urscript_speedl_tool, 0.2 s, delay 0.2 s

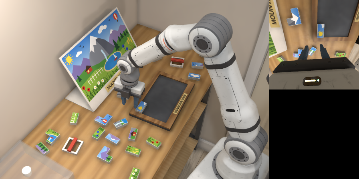R -20 1049 915, 0 100 1, 92 0 -39, 40. Base. Camera 1136, 0 73 69, 100 0 0

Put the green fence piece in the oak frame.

speedl(in_tool([-0.117, -0.179, -0.001, 0.03, 0.01, -0.29]), a=5)
rq_move(163)
set_base([0.000, 0.000, 0.00])
